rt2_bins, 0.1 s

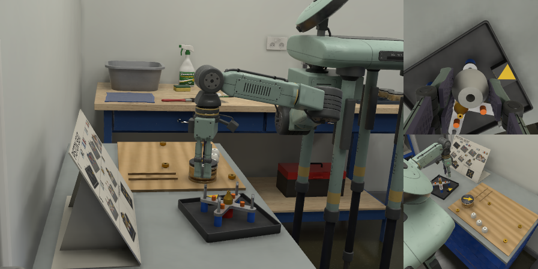R 620 384 987, 0 0 -100, -34 -94 0, 38. Base. Camera 874 1636 1415, -18 -95 -25, -98 18 5

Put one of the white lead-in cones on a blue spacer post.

0 128 129 122 128 128 128 195 128 128 128
